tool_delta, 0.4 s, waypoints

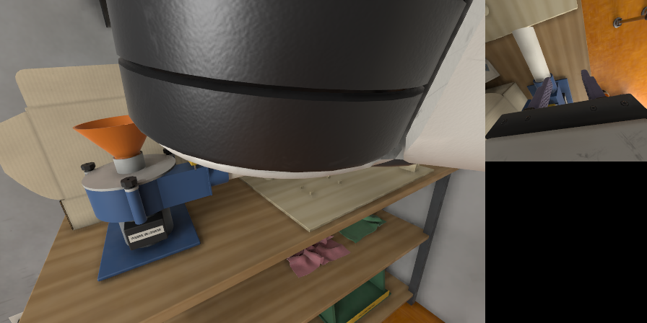R -16 137 436, 0 100 0, 42 0 -91, 57. Base. Camera 362, -3 36 93, 100 9 0

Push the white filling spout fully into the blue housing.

R500528488499500500500 B500500500
